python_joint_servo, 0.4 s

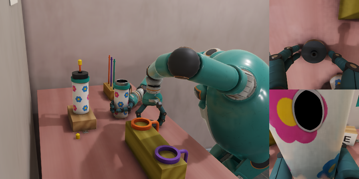R joints 85 42 -77 99 139 15 23, 560 139 48, 45 89 -10, 89 -45 -1, 11, tips 0 -19 143, 12 10 144, -12 10 144. L joints 128 75 -105 130 -82 68 101, 392 180 24, 1 0 -100, 92 40 1, 75, tips 0 47 145, 12 -46 147, -12 -46 147. Torso joints 409. Base. Camera 360 1142 527, 11 -93 -34, -99 -13 5
right.servo_j([1.489, 0.726, -1.343, 1.723, 2.431, 0.258, 0.398])
right.gripper.move(0.011)
right.move_thumb(0.000, -0.019, 0.143)
right.move_index(0.012, 0.010, 0.144)
right.move_middle(-0.012, 0.010, 0.144)
left.servo_j([2.231, 1.301, -1.828, 2.275, -1.435, 1.184, 1.767])
left.gripper.move(0.075)
left.move_thumb(0.000, 0.047, 0.145)
left.move_index(0.012, -0.046, 0.147)
left.move_middle(-0.012, -0.046, 0.147)
torso.move(0.409)
base.move(0.000, 0.000, 0.000)

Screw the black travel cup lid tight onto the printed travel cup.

right.servo_j([1.494, 0.728, -1.348, 1.724, 2.437, 0.261, 0.397])
right.gripper.move(0.000)
right.move_thumb(0.000, -0.006, 0.139)
right.move_index(0.012, 0.006, 0.143)
right.move_middle(-0.012, 0.004, 0.143)
left.servo_j([2.229, 1.302, -1.828, 2.276, -1.438, 1.183, 1.768])
left.gripper.move(0.065)
left.move_thumb(0.000, 0.043, 0.145)
left.move_index(0.012, -0.038, 0.147)
left.move_middle(-0.012, -0.038, 0.147)
